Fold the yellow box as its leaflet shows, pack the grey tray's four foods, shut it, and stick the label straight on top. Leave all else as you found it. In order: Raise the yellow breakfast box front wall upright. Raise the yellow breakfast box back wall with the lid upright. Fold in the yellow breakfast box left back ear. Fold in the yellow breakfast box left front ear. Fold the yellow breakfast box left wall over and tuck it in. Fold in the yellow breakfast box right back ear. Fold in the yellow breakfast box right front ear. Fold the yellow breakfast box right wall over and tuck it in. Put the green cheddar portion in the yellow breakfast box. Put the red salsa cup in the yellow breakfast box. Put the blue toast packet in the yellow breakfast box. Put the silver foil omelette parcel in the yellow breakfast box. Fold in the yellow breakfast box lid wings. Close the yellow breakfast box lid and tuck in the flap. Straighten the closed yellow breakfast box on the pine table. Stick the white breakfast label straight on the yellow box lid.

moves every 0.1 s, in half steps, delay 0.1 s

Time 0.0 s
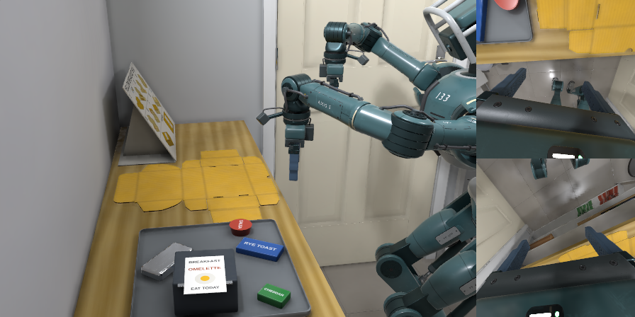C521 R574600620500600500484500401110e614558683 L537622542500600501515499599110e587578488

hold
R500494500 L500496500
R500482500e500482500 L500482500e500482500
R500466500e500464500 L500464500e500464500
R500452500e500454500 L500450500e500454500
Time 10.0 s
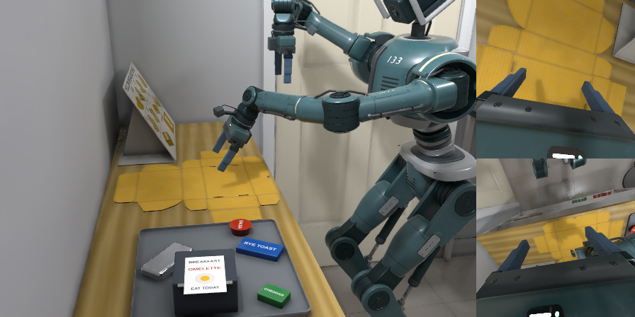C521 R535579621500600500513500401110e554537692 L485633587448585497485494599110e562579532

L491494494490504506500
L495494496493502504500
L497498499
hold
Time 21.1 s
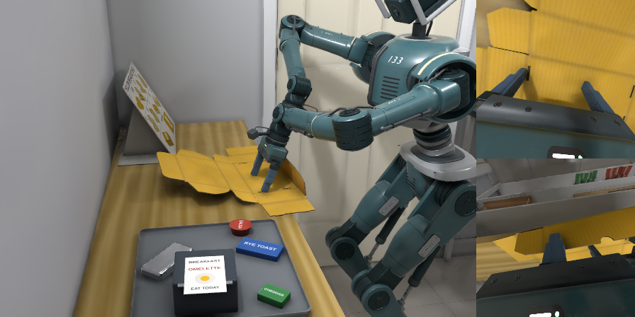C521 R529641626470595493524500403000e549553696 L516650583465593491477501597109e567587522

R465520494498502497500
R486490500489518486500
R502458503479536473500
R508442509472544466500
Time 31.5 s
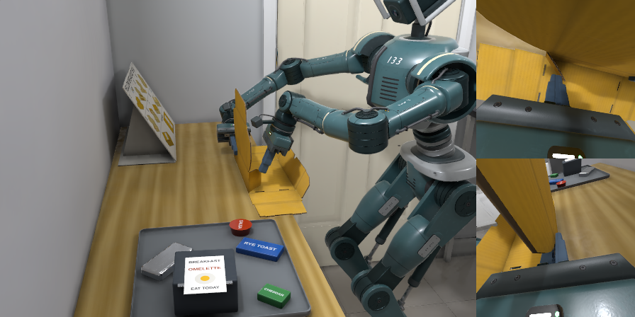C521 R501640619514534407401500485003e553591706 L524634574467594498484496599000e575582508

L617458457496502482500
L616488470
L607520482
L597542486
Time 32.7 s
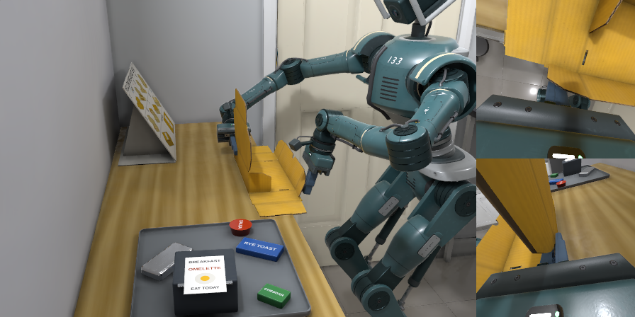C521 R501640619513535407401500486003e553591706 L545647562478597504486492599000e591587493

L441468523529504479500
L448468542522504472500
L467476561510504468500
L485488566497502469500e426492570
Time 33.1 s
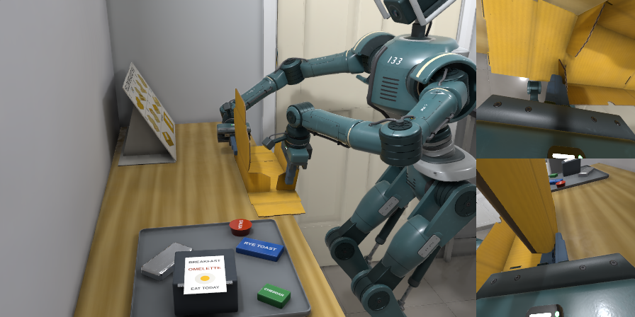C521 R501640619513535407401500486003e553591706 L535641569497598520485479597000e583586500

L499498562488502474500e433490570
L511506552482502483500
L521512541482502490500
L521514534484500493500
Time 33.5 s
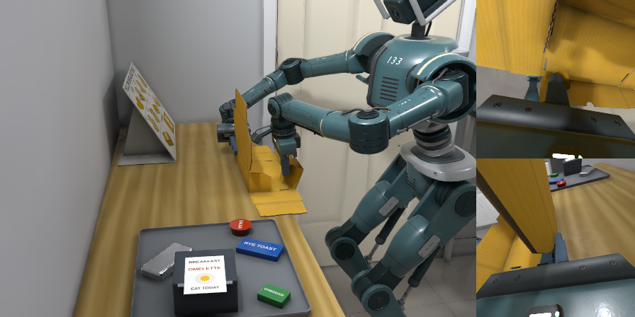C521 R501640619514535407401500485002e553591706 L537642581511599510485492599000e571585513

L499500503495480492500
L472480466509458487500
L466466439518444484500
L475460431521440484540
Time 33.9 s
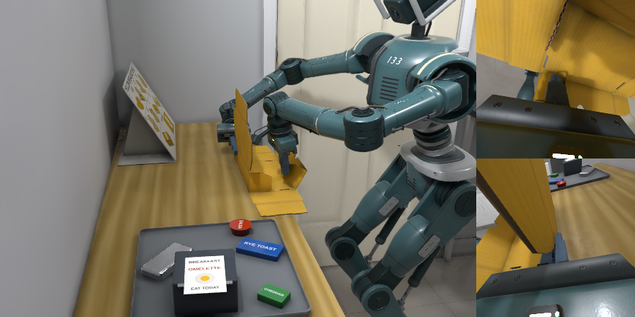C521 R501640619514535407401500485002e553591706 L534638576516597516461491591000e573584510

L497464428521438484540
L518472427520436483540
L540494421523430481540
L556514415525426480540
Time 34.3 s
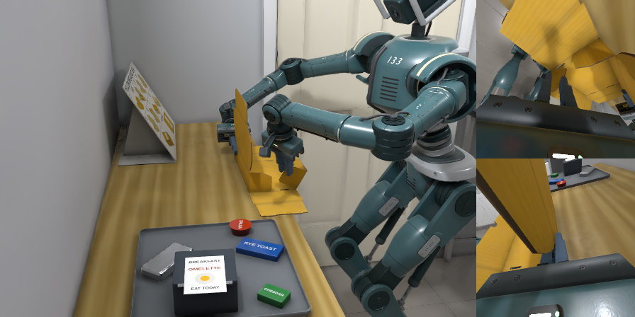C521 R501640619514535407401500485002e553591706 L537633561514591539422486561026e589585495

L563530413525424480540
L561530412525424480540
L557536414525424480536
L552542420525426480500
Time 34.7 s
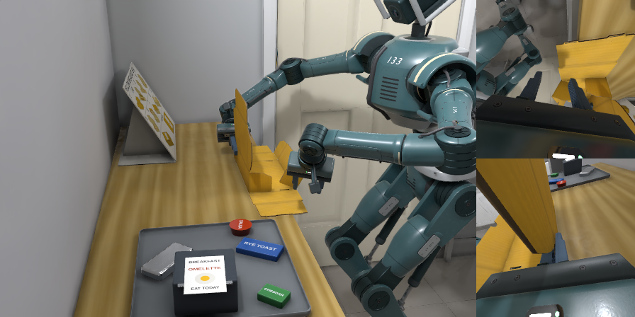C521 R501640619514535407401500485002e553591706 L550639543499581559401493508062e618585481

L542560438522450486500
L525576461517480494500
R498508501 L509578492512498500500e495518503
L502566518508502502500e480522506
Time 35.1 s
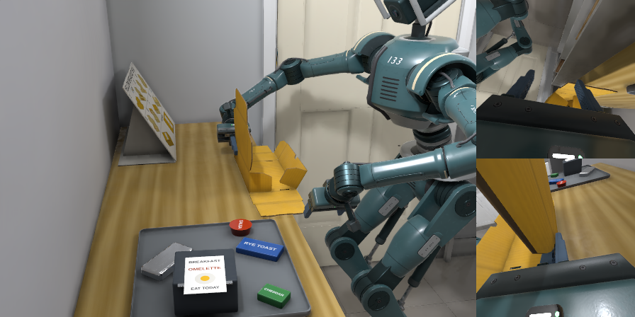C521 R501640619514535407401500485002e553591706 L556653534489573568401500484080e628584479

L497542537506500501500e475518506
L494520546
L494504535
L498502515
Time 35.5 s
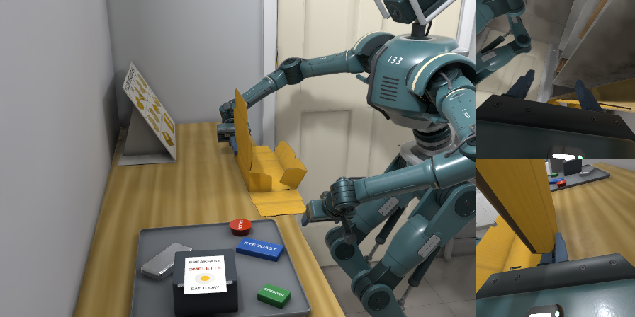C521 R501640619514535407401500485002e553591706 L555659542489571570401500484080e624587480

hold
hold
L500468507501500502500
L499436517504500502500
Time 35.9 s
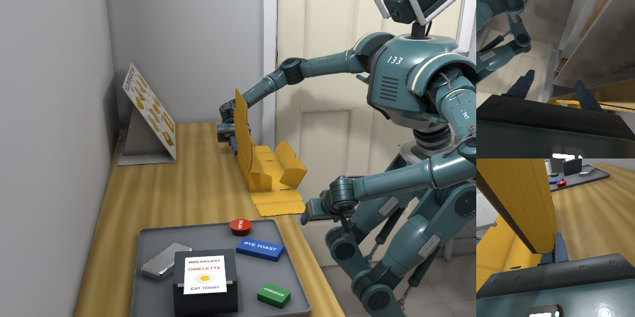C521 R501640619514535407401500485002e553591706 L555657543489571570401500484080e625587480

L492424529500496507500
L486430537496494512500
L481438545492492517500
L480446551485490521500
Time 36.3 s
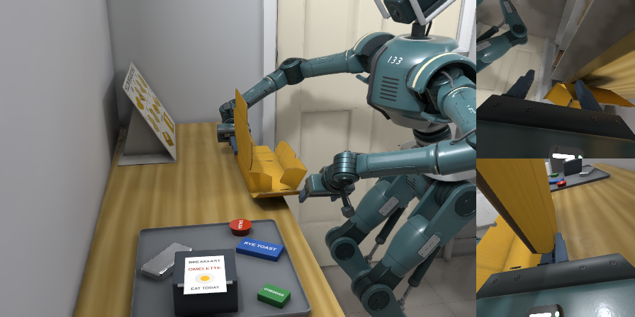C521 R501640619514535407401500485002e553591706 L553642550480571567402491480080e627583479

L479454556476486522500
L480462558469480522500
L478472559466476521500
L475480554464474522500
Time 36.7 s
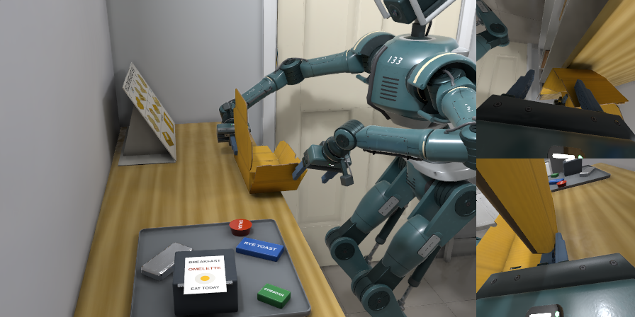C521 R501640619514534407401500485002e553591706 L549634562461579547408471472080e620583480

L472486553463470523500
L468490551463466523500
L459492544467470519500
L454498531472482513500
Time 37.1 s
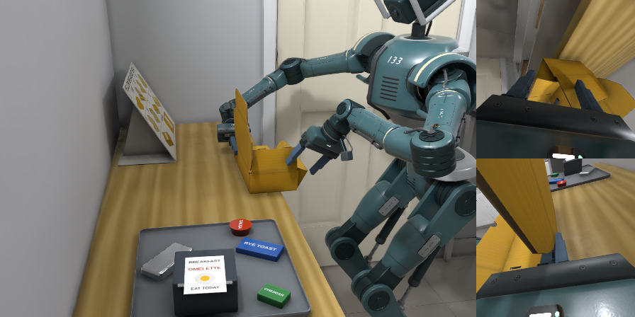C521 R500640620514535407401500485003e553591706 L542631572442580515421449465079e595590492

L454508531473494505500e414506566
L461522539471502499500
L471522537468510487500
L481530533468514468500
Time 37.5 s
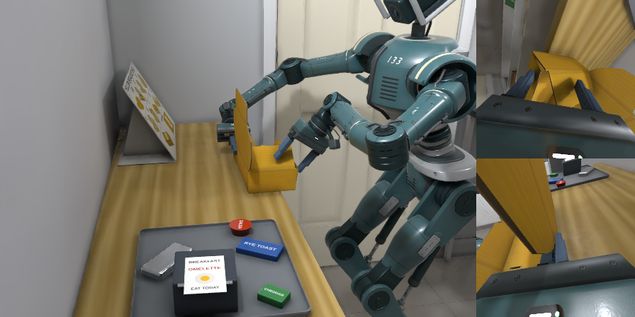C521 R500640620513535407401500486003e553591706 L535633578443582498421444477080e578591506

L484540524480512453500
L488546515495508444511
L502538496496528455500
L521526477485560476500
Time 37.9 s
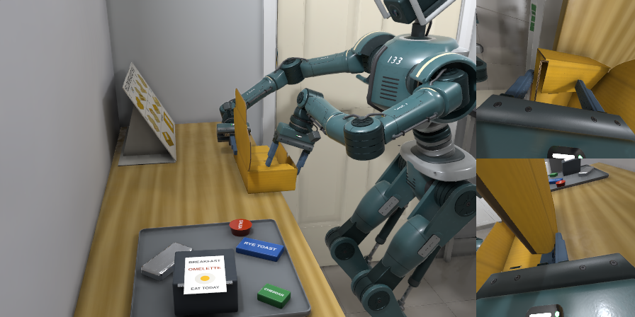C521 R500640620513535407401500486003e553591706 L533640582471596495405471492091e572590514

L522516463476578496500
L509512459471582506460
L485508462465582512460
L469504465461578517460
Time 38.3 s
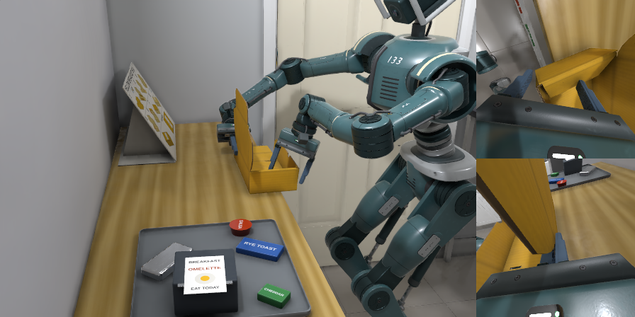C521 R501640619514535407401500485003e552591706 L534642575465593494418473550078e576585507

L454500472456578520466
L442496480453576520500
L438494484452572521500
L437494486453570523489
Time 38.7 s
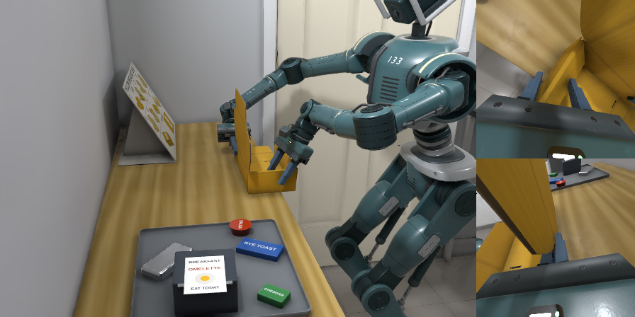C521 R501640619513535407401500486003e553591706 L524641571447584490462487592044e575580507

L446502494460550516500
L460514499470522505500
L474526500483506499500
L484530493
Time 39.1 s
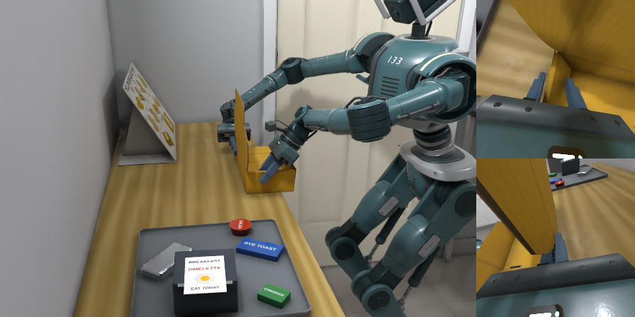C521 R500640619512535407401500487003e553591706 L515643571439578486485506599040e572578511

L493526493
hold
hold
hold
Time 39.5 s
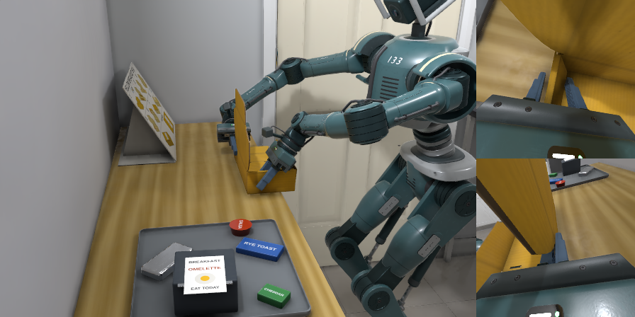C521 R500640619513535407401500486003e553591706 L514646570440578486485506599040e572580511

hold
L497500495500500500473
L494500490500502500500
L493500485
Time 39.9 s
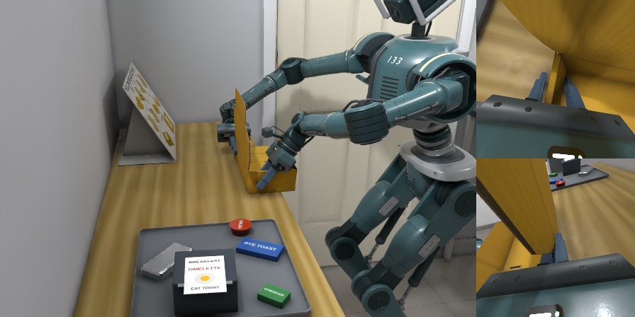C521 R501640619513535407401500486003e553591706 L514646570440579487486506599028e572579511

L494500483497502499500
L496502486
L496502493496498500497
hold
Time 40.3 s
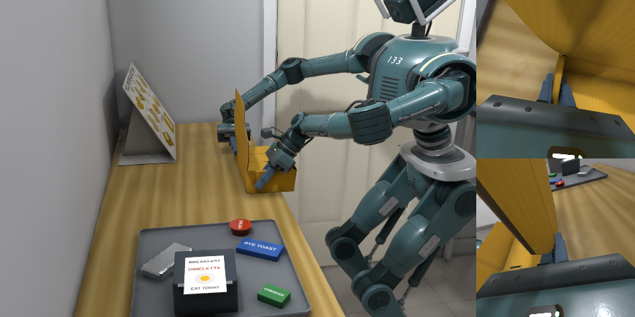C521 R500640619512535407401500487003e553591706 L513646568439579488487506599011e573579509

L497502495497498499494
L497502495497500499494
L499504494494498499495
L499510494
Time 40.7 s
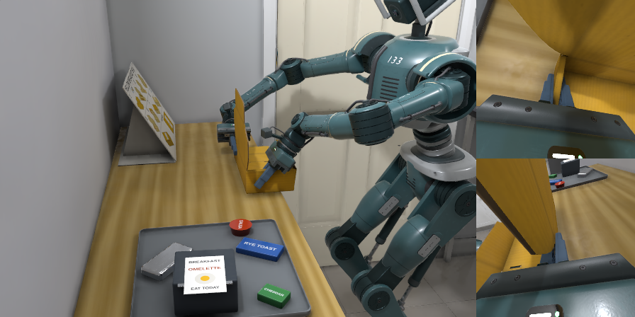C521 R500640619512534407401500487003e553591706 L513645569439579490488504599009e574579509

L499514494
L497520492493498500510
L497522492
L497524495
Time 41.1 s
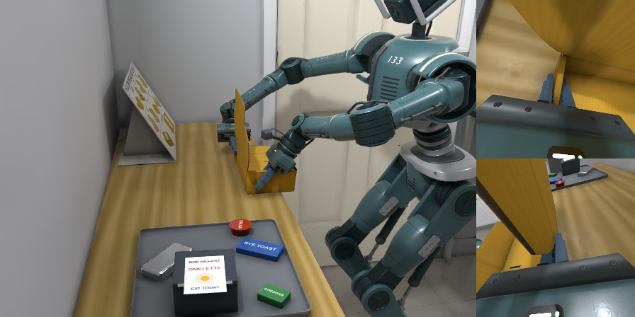C521 R500640619512535407401500487003e553591706 L514647568439579489488504599019e574580509

L498524497
L496524498496498500491
hold
hold
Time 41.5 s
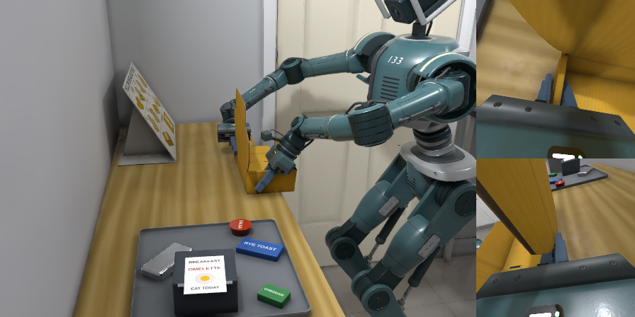C521 R500640619512535407401499487003e553591706 L514647568440579489488505599011e573580509

hold
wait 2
R497502499500500500500
hold
hold
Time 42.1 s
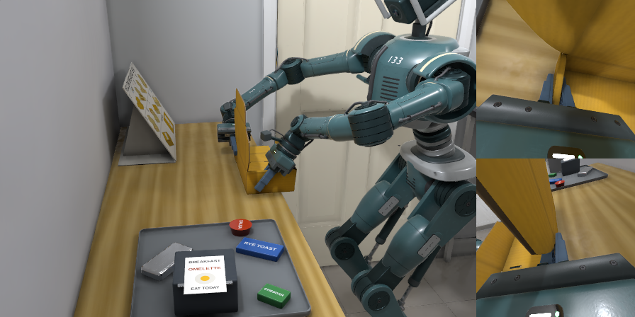C521 R500640619512535407401499487003e553591706 L514647568440579489488505599011e573580509

hold
R498502501500500500524 L498518497499498503495
L497514499504498502495
R497502499 L499512503505498504495
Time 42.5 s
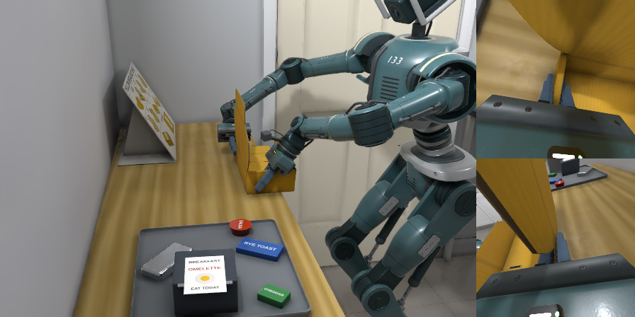C521 R500640619512535407401499487017e553591706 L514647569440579490487503599009e574580509

R497502507502498499500 L499508503505500504495
R492504552503498498500 L499508503504500502495
R486504601507500500500
R480502626513502501500 L501508502499500503500
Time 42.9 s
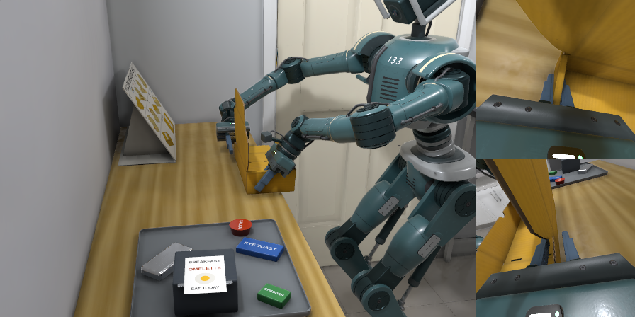C521 R499641629512538408401500487027e555590710 L514647569440579492487500599009e575581508

R478500623516500507474
R481500594516492521500e507476519
R484502564514482541500
R486502537511472559500
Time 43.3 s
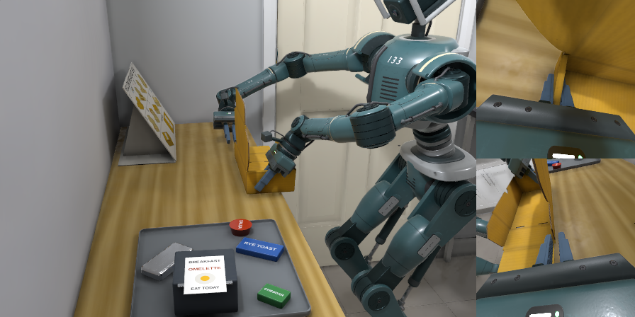C521 R495641650510549413403486481004e557586715 L514647569439579492487500599009e575581508

R487502520508468568500
R486502509506464574500
R486504504509462575500
R487506494510462572500
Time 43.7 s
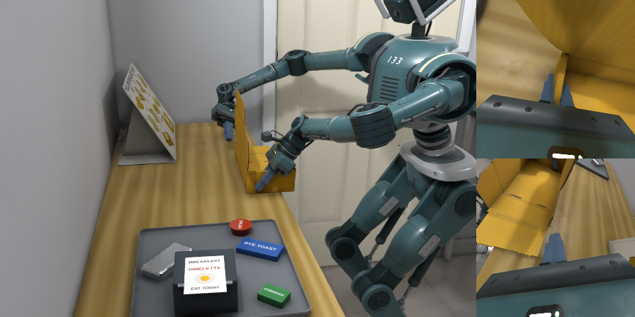C521 R492641653504558418430443456000e559586717 L514647569439579492487500599009e575581508

R488508489509460570500e501496502
R489510486511458571500
R490508480511460566500
R497508462508474542500
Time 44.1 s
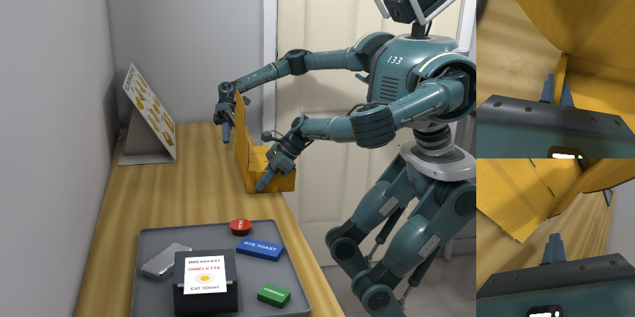C521 R490643650498564423481424438000e559585717 L514647569439579492487500599009e575580508

R506508442
R518504434500498504500
R530502446503500508500
R547500473508502516500
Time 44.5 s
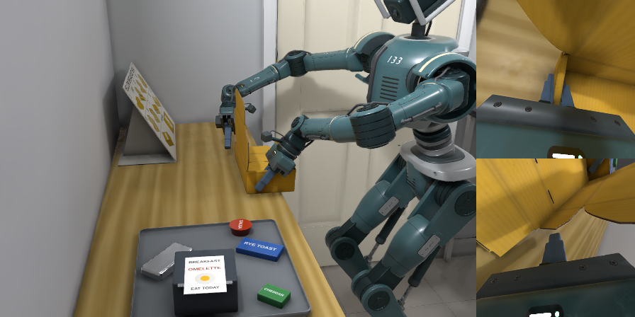C521 R493644638495565424491424436000e558586716 L514647569440579492487500599009e575580508

R559500496512506523500
R560502498518508529500e537452548
R554502488526508531500e514432522
R546502476530506526500e491418494 Le499508503
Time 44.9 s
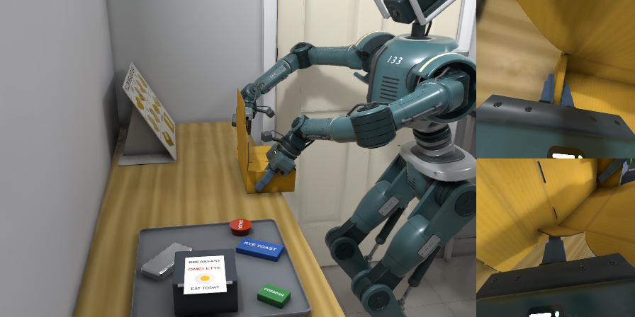C521 R505644637477572434503433426000e564576725 L514647569439579493489500599009e575580508

R535502473532504520500e475422471
R529504470532502518500e468444461
R520504468536502515500e465476456
R510502456543504513500 L500508500
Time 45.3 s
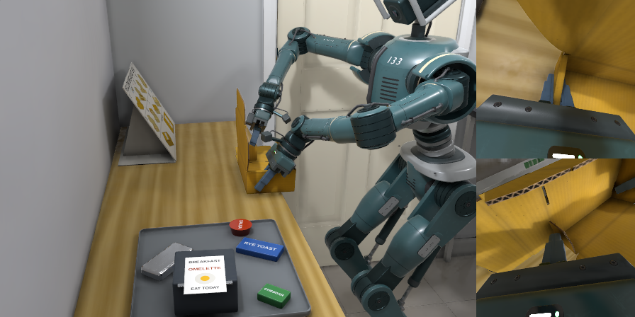C521 R511644631466581452510453412000e559565718 L514647569439579493488500599009e575581508

R500502443547504511500
R484498444540500508500
R472498452534498505500
R464500459529498501500
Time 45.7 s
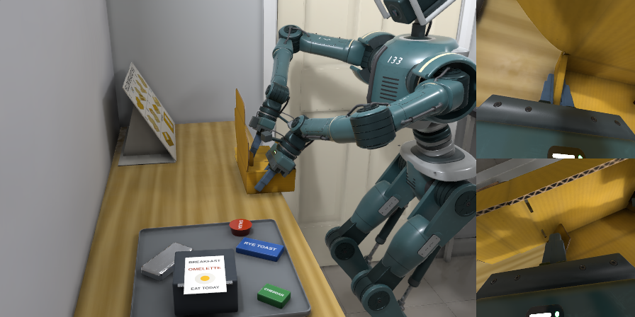C521 R509644620460589478511481402000e547560697 L514647569440579492487500599009e575581508

R467502462523498500500
R479500478
R490500492503500501500
hold
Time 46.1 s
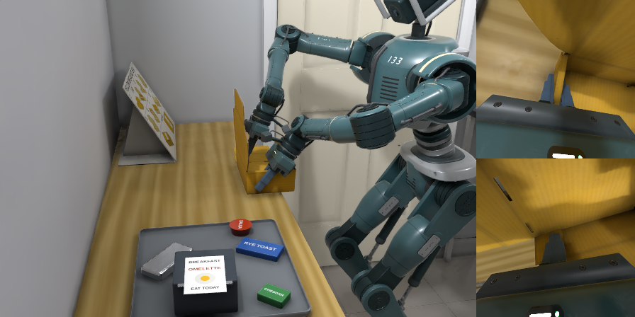C521 R504643615460591487512492401000e544559687 L514647569440579491486500599009e575581508

hold
hold
R535472533505500492500
R571444564511498484500
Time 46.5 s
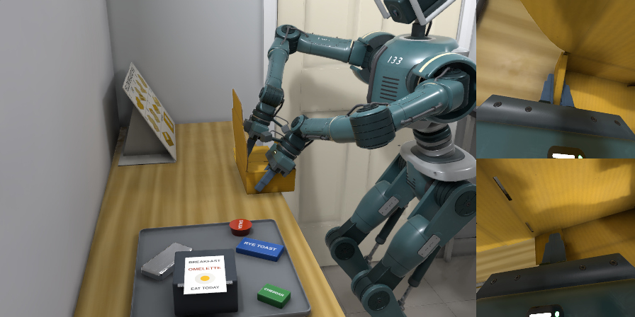C521 R507642617461592488512492401000e545558689 L514647569440579492487500599009e575581508

R591430580513498480500e540440572
R596436577512496478500e545446568
R596454567511498484500
R598476559
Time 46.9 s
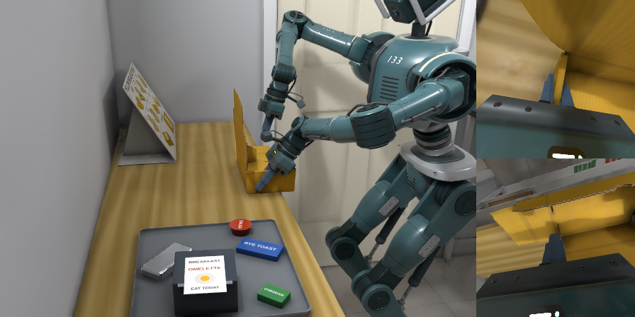C521 R525628632473596495513499401000e554547703 L514647569440579492487500599009e575581508

R599500549
R591520540502500499500
R557548523
R526574512e483532492
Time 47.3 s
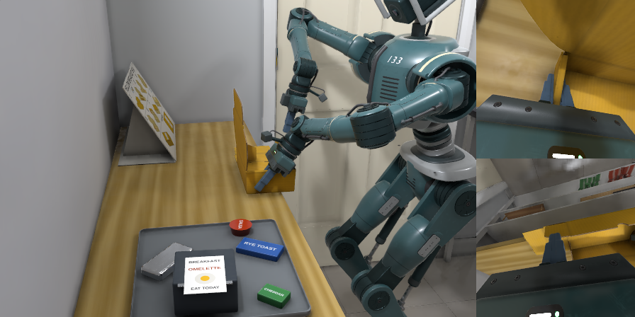C521 R543632640474596497513500401000e558548711 L514647569439579492487500599009e575581508

R500586504e475546490
R484578505e480564498
R460548508497500499500
R443520510496500498500
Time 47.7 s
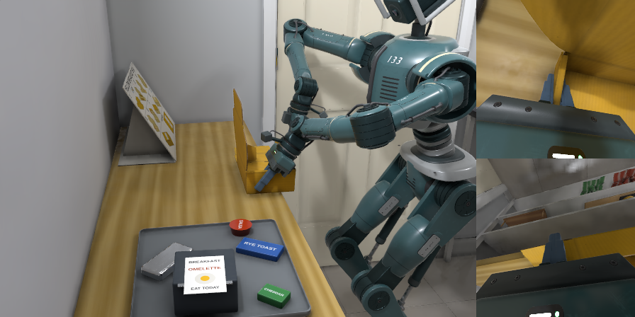C521 R540647642475597496513500401000e555559711 L514647569440579492487500599009e575581508

R433502499486498490500
R435496487477496482500
R441492473475496475500
R447488458482496471500
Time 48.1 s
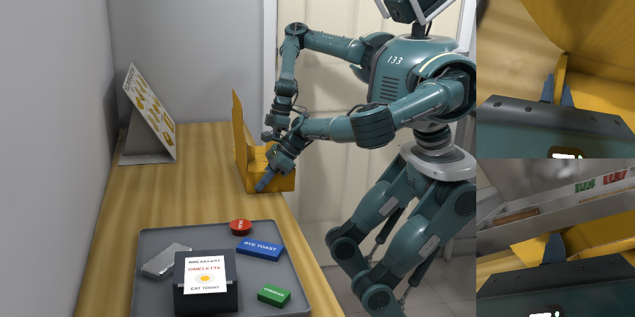C521 R527647640487598484514485402000e556561714 L514647569440579491485500599009e574581508

R465488444493496469500
R482490438502496470500
R502494440510498475500
R516496443516498480500
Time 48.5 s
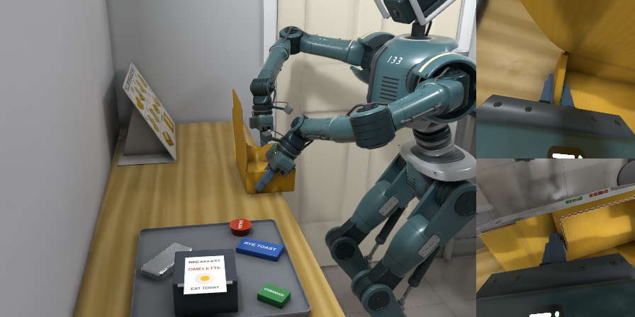C521 R522645628508598484512483402000e548563700 L514647569440579492487500599009e574581508

R527498457519498488500
R532500468518498496500e485484446
R534502476516500499500e490482454
R534504479516500499500e491486456
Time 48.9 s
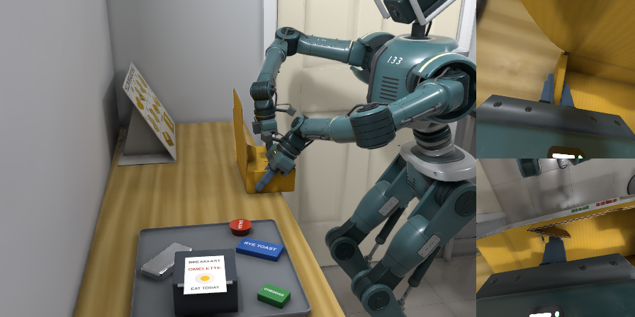C521 R529645620513599496513495401000e544560688 L514647569440579492487500599009e575581508

R522502486511500498500e495494473
R506498499504500502500e499494491
R476486522500500514500e508480521
R451470545496500528500
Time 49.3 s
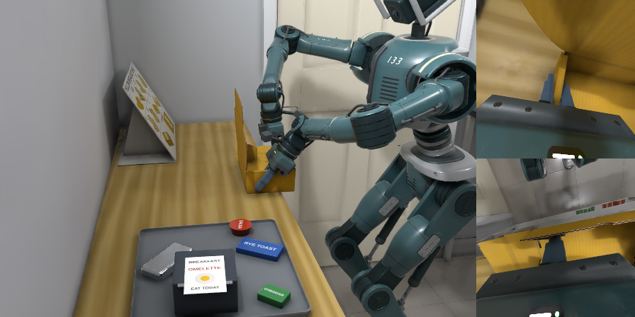C521 R530644620509600501513500401000e544558686 L514647569439579493488500599009e575581508

R442454565495500536500
R451452580496500538530
R487472596497500533500
R522502607496500528500
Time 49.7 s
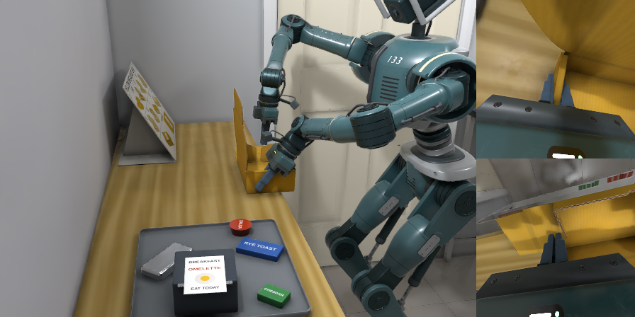C521 R521635636483599498513500401011e553551703 L514647569439579492488500599009e575581508

R546530608498500527500e569542622
R557548601498500527500e580588624
R554564594496500528500e593608614
R539572582497502533500e593594588 Le499504503
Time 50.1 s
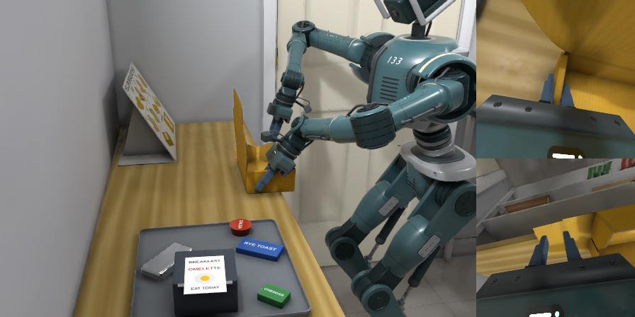C521 R532644658464593495513500401030e569565729 L514647569440579492488500599009e575581508

R506580551496502535500e556580545 Le499504503
R471580518496500538500e514566508
R452554499497500533500e490546492
R454520494498500523500
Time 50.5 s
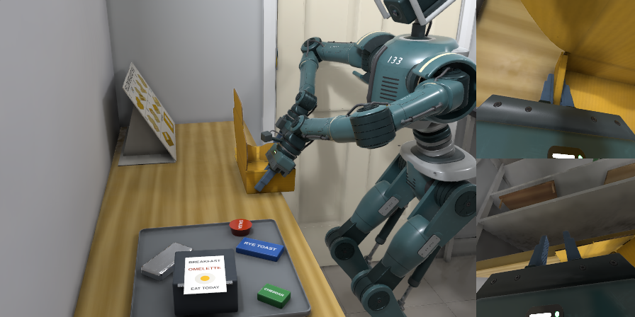C521 R530659664443582492513500401030e576579734 L514647569440579492487500599009e575581508

R468500494
hold
hold
hold
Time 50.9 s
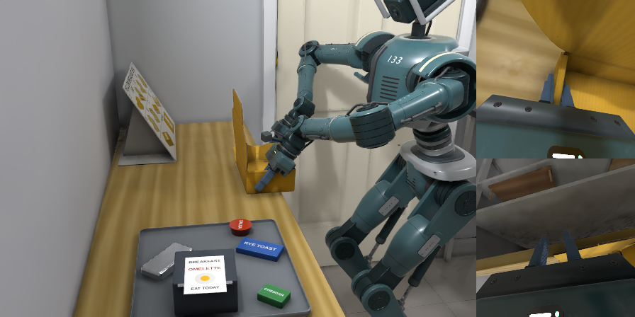C521 R526659663439579492513500401030e574580733 L514647569440579492486500599009e574581508

R498500501
hold
R500482504500500500525
R502450511
R502426503
